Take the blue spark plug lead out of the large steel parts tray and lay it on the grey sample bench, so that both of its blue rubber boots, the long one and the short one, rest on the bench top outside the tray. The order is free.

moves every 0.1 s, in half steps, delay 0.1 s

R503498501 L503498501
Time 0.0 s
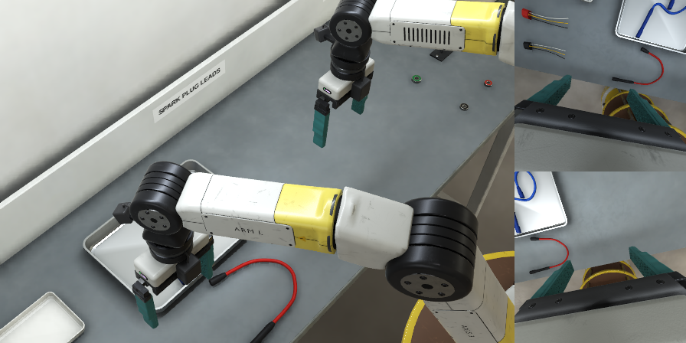C551 R545757481500600500567500574110e627680447 L474755385500600500567500574110e559682362

L502504508501502502500
L498514519502504504490
L493526535504506503500
L486540552504506503490
L482552567504506503500
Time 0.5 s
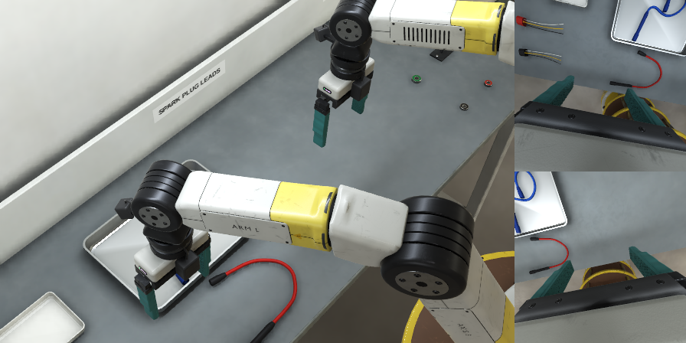C551 R545757482500600500567500574110e626680448 L472760391499600502570500572090e558683364

R504500500 L482556574504506503490
L481560577504506504500
L482562579504506504489
L482560579504506504500
L479560578503506505490
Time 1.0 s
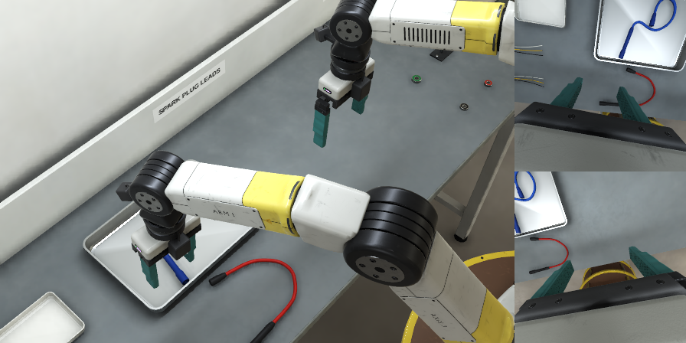C551 R545757482500600500567500574110e627680447 L466777412497600505574499567069e549689372

L479562578503506505500
R502498499 L479562578504506504490
L480562575504506504500
L482564574504506504495
L482566572504506504500
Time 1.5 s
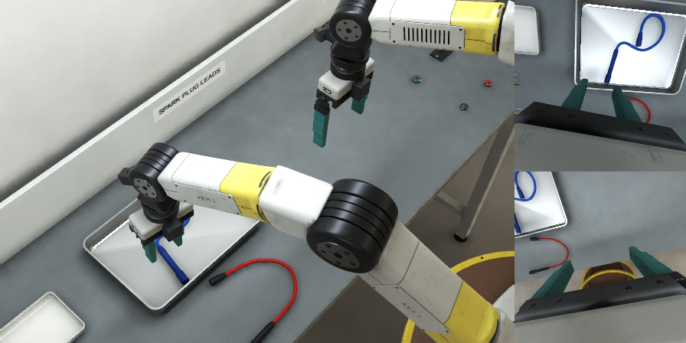C551 R545757482500600500567500574110e627680447 L460795434494599508578500563044e539701384

L483568564504506504500
L487562554504506504500
L490554539504506504500
L493542526
L497530515
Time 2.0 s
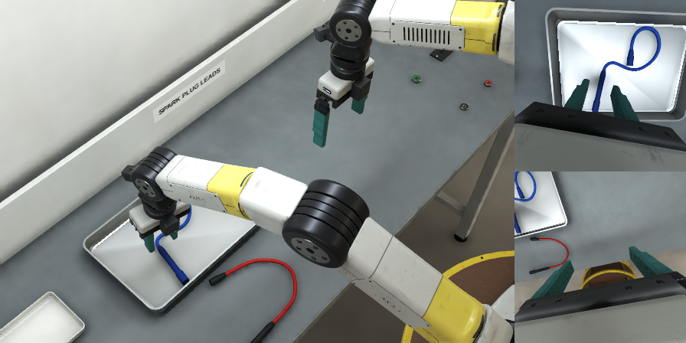C551 R545757482500600500567500574110e627680447 L455812449491599512581500559044e531714393

L501516506
hold
L503498501
hold
hold
hold
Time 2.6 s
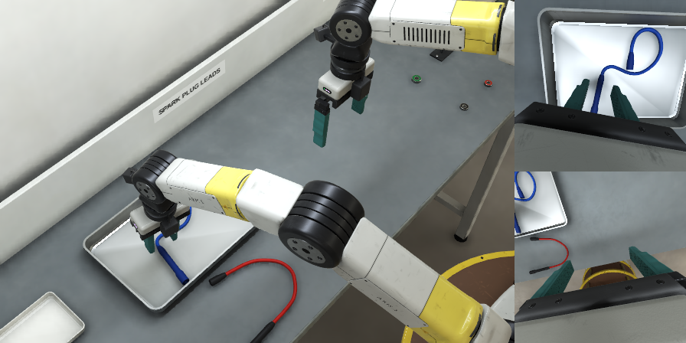C551 R545757482500600500567500574110e627680447 L455815450491599513581500559044e530717395

hold
L504496498
hold
L504496498
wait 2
L504514500
L506532499500498500500
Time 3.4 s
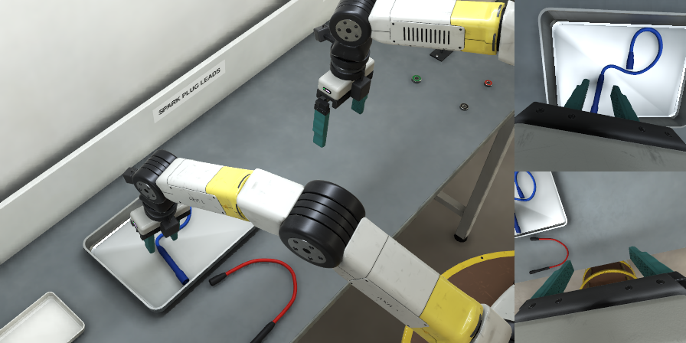C551 R545757482500600500567500574110e627680447 L455815450491599513581500559044e530716395

L505542497500496500500
L504544498501496502460
L504536500500498500460
L504524500500500500460
L502510499
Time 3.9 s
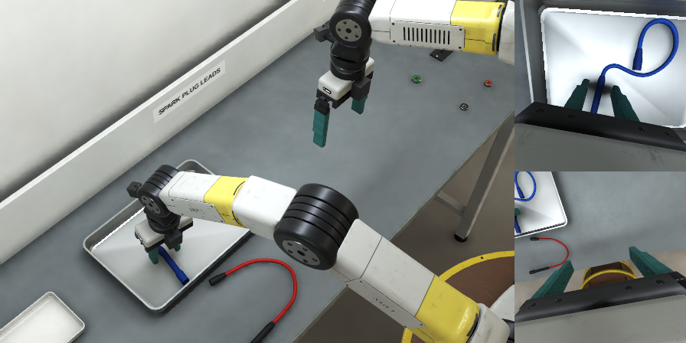C551 R545757482500600500567500574110e627680447 L456826450491599512580500560036e528720396

L502502499500500500475
hold
hold
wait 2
L502484499
L502468499
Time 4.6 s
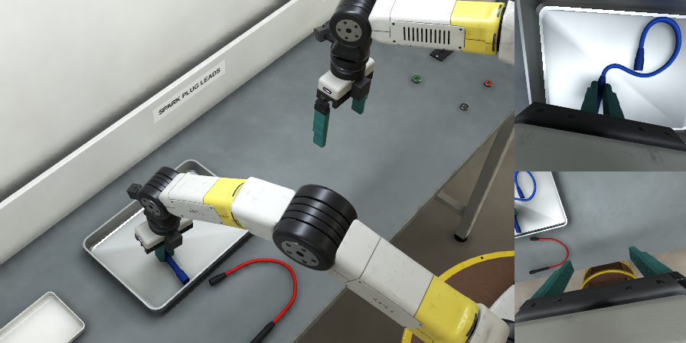C551 R545757482500600500567500574110e627680447 L456827450491599512580500560012e528721397

L504446500
L504428500
L505410502
L506398504
L511394508
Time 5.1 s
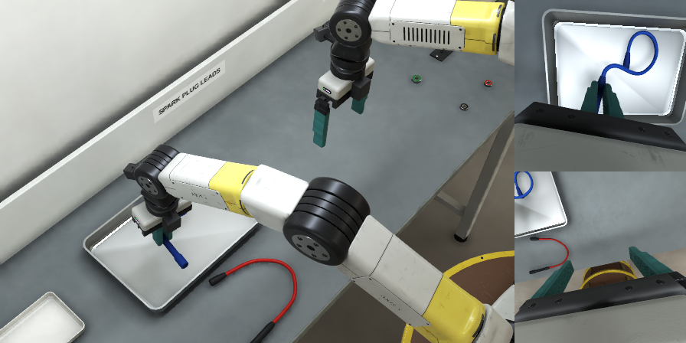C551 R545757482500600500567500574110e627680447 L456805451491599513580500560012e533712394

L514396511
L520400517
L524406521
L524422521
L523438520
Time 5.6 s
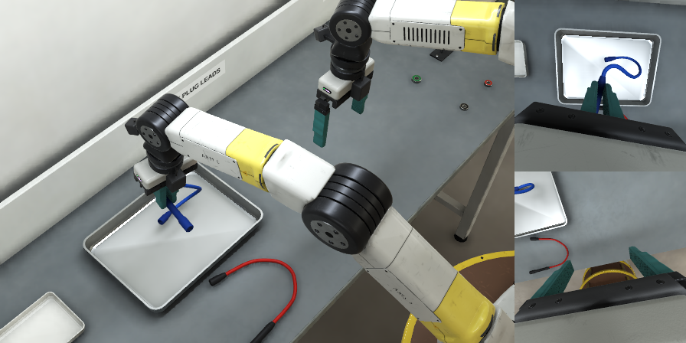C551 R545757482500600500567500574110e627680447 L461780455491599512580500560012e539705395

L519458515
L514472511
L509484504
hold
hold
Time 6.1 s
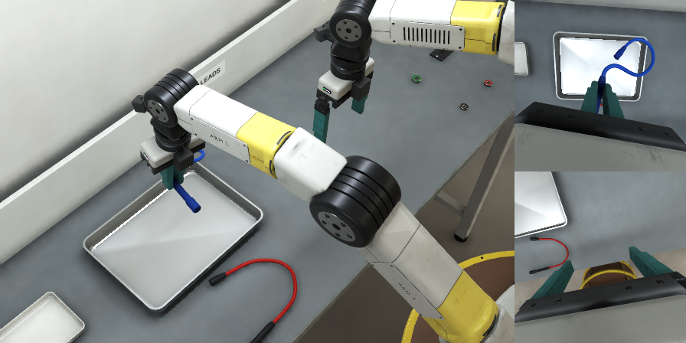C551 R545757482500600500567500574110e627680447 L464773458491599512580500560012e541704396

hold
hold
hold
hold
hold
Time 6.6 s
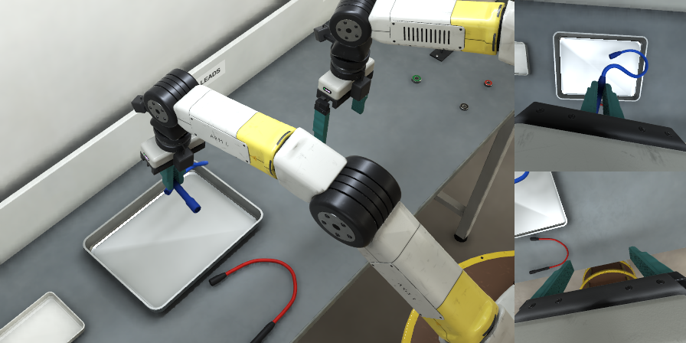C551 R545757482500600500567500574110e627680447 L464773458491599512580500560012e541704396

hold
hold
hold
hold
hold
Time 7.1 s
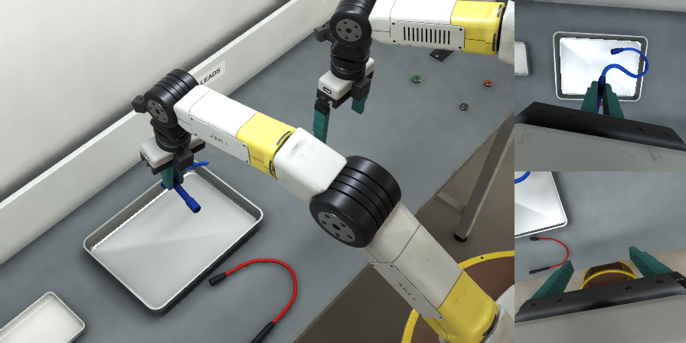C551 R545757482500600500567500574110e627680447 L464773458491599512580500560012e541704396

hold
hold
hold
hold
hold
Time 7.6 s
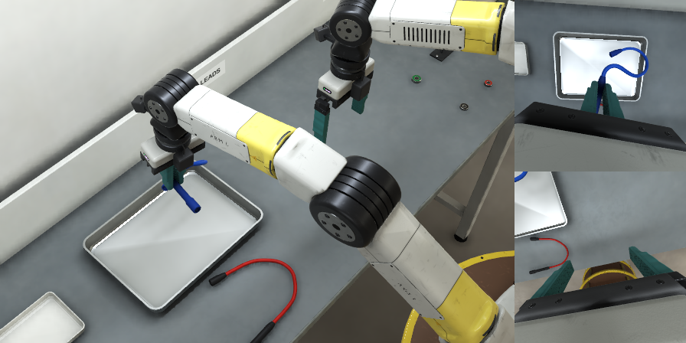C551 R545757482500600500567500574110e627680447 L464773458491599512580500560012e541704396

Le486510489
Le478512480
Le476514479
Le477516480
Le478518482
